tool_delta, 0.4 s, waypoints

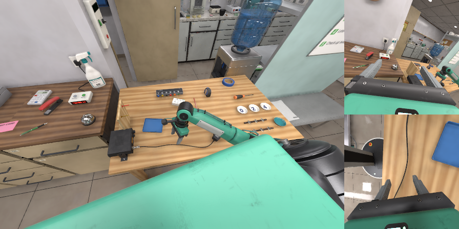R 22 623 303, -19 97 -17, -42 8 90, 62. L -681 309 8, 23 7 97, 96 -21 -21, 110. Base. Head -20 53. Camera 1531, 0 80 60, 100 0 0

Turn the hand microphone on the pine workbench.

R360458486499484471500 L500500500500500500500 B500500500
